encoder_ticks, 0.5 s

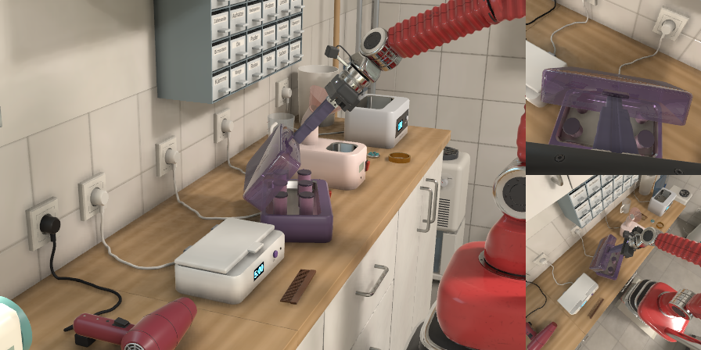R joints 9 -9 125 -137 -35 -62, 536 29 1074, 60 30 -74, 42 -91 -3, 0. Camera -85 1697 1592, 37 -87 -33, -92 -40 1
2147,1949,3470,486,1647,1341,0

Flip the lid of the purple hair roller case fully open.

2090,2038,3341,446,1664,1429,0
